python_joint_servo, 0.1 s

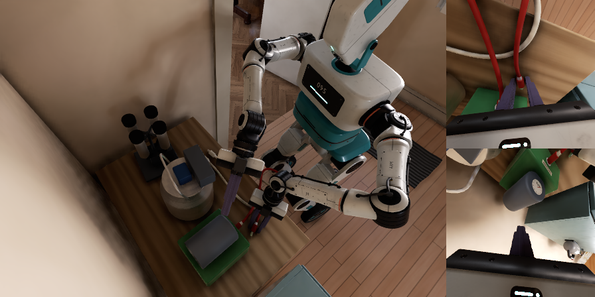R joints 112 -12 -107 52 -83 36 -161, 649 238 308, 59 57 -57, -75 64 -14, 0. L joints 102 43 -123 107 66 -64 112, 524 252 19, 36 15 -92, -61 79 -10, 27. Torso joints 270. Base. Camera 775 473 1023, -25 -50 -83, -90 44 1
right.servo_j([1.954, -0.205, -1.868, 0.908, -1.447, 0.621, -2.818])
right.gripper.move(0.000)
left.servo_j([1.775, 0.743, -2.153, 1.865, 1.149, -1.109, 1.953])
left.gripper.move(0.027)
torso.move(0.270)
base.move(0.000, 0.000, 0.000)

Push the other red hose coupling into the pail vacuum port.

left.servo_j([1.775, 0.743, -2.153, 1.863, 1.150, -1.108, 1.951])
left.gripper.move(0.000)
